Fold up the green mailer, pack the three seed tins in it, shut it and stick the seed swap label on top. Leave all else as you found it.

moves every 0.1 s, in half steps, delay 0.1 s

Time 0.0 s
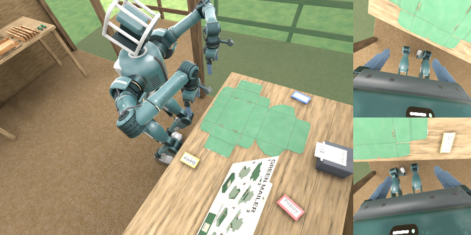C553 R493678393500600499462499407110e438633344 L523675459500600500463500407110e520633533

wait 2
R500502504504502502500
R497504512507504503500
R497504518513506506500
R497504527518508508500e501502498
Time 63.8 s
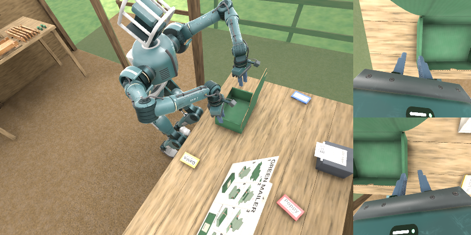C553 R525707389521597491474497403030e447639361 L565706451517598486426503433030e549638532

R420490478495440511500e428504475 L472492579512558503500e485504574
R418490478497440512500e428508480 L472494579512558503500e484510572
R418492478497440512500 L472494579511560505500e481514570
R417490480497442512500 L472492579511558505500
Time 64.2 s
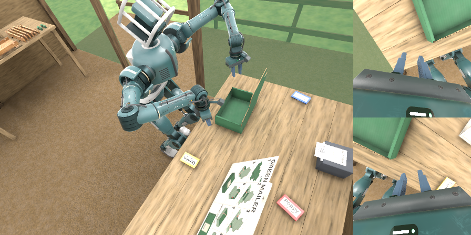C553 R507705384515599498520495402030e431640355 L559704468510599488404506472030e546640549

R417490480495440511500 L471492581511558505500
R420490478495440511500 L471492581511558505500
R419490476497440512500 L474492580512558503500
R416488477497440512500 L474490580512560503500
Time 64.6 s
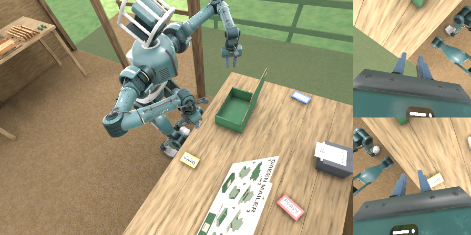C553 R489703380508600500561496421030e415645352 L553702486503600493401504516030e540644564

R422490479495446511500 L476490577511556505500
R454494486497466507500 L486496548507534503500
R485498494
hold
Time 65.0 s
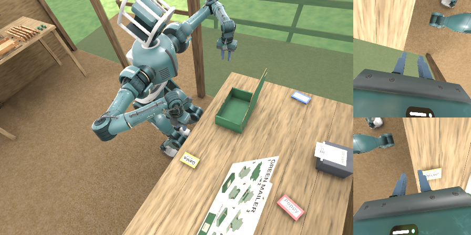C553 R474700377501600500586499448030e403650352 L548700501500600499414501551030e534650575

L500500500
hold
hold
L500500500
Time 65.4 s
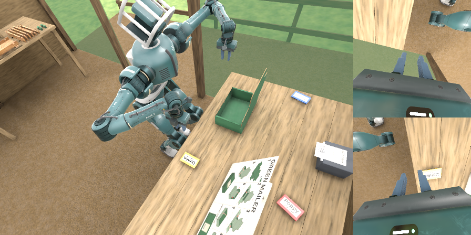C553 R474700376500600500586500449030e403650352 L548701501500600500414500551030e534650575

R498500499
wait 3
B500501499
B502506495
B504512489
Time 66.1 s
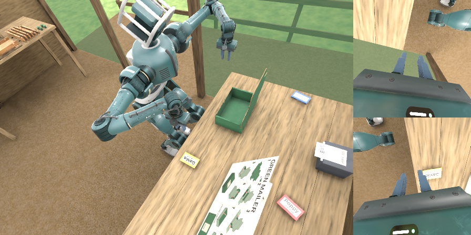C553 R474700376500600500586500449030e402650353 L548700501500600500414500551030e534650575

B506519483
B508524479
B509528475
B510531472
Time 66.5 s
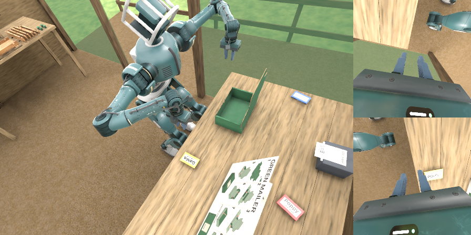C553 R475700380500600500583500445030e402650359 L554700501500600500416500555030e544650575

B511534469
B512535469
B512534470
B511532472
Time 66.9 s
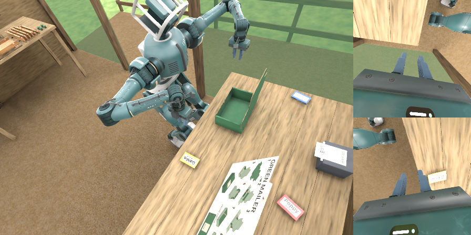C553 R477700386500600500578500437030e403650372 L567701500500600500422500562030e564650575

B510528474
B508524478
B506519482
B504514488
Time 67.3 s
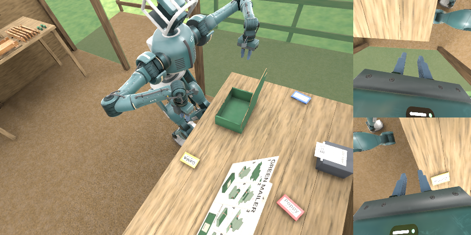C553 R480700392500600500573500431030e405650384 L579701498500600500427500568030e581650573

B502507494
hold
hold
hold
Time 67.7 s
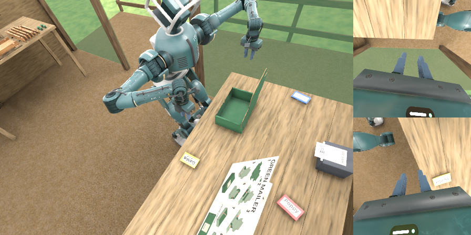C553 R480700394500600500571500430030e405650387 L582701497500600500428500570030e586650572

hold
L537510466482500501540
L571520432464500502540
L585524419458500501540
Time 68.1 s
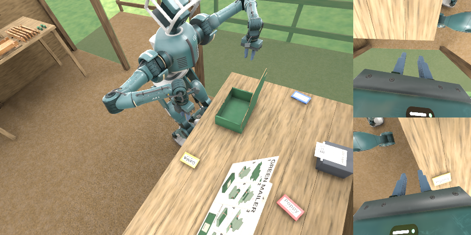C553 R480700393500600500571500430030e405650387 L584701494500600494428504570036e586651572

L585520419456500501535
L585518419454500500500e507512488
L586518417454500500500e510510482
L586518417454500500500e514516473
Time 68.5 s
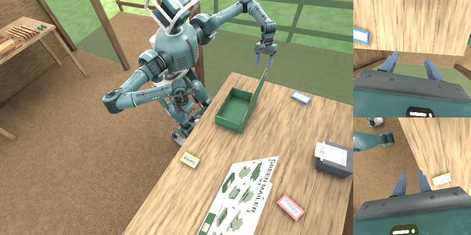C553 R480700393500600500571500430030e405650387 L603705477498593464428524565072e588654570

L585518419454500500500e516522468
L587516420454500500500e517526460
L580514426459498500500e518530453
L551508452474498500500
